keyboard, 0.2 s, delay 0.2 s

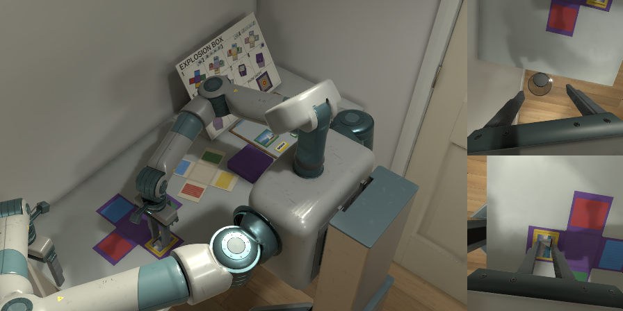R -223 1409 981, 0 100 0, -77 0 63, 35. L -519 1313 799, 0 100 0, 94 -1 -34, 110. Base. Camera 1431, 0 73 68, 100 0 0

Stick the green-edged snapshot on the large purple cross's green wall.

R> d26 r10 w34 z37
